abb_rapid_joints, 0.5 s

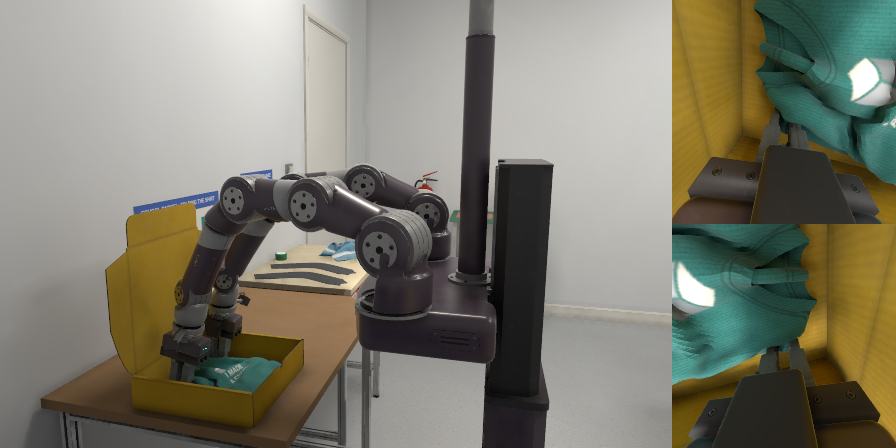R joints -14 64 20 63 -13 25 -65, 564 -81 27, 16 -5 -99, 99 0 16, 18. L joints -14 68 10 72 -14 22 -63, 563 89 28, 17 5 -98, -99 0 -17, 16. Torso joints 764. Base. Camera -90 1015 580, 29 -94 -16, -96 -29 0
T_ROB_R: MoveAbsJ [-14.4,64.4,19.9,62.9,-12.5,25.0,-64.6], vmax, fine, tool0;
T_ROB_R: g_MoveTo 18.4;
T_ROB_L: MoveAbsJ [-13.6,67.8,10.0,72.1,-14.1,21.8,-63.3], vmax, fine, tool0;
T_ROB_L: g_MoveTo 15.6;
Set_torso [763.7];
Set_base [0.0,0.0,0.0];

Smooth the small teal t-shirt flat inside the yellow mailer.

T_ROB_R: MoveAbsJ [-14.3,63.0,19.8,63.6,-12.2,25.4,-65.1], vmax, fine, tool0;
T_ROB_R: g_MoveTo 26.0;
T_ROB_L: MoveAbsJ [-13.6,66.4,10.0,73.0,-14.6,22.1,-62.8], vmax, fine, tool0;
T_ROB_L: g_MoveTo 26.2;
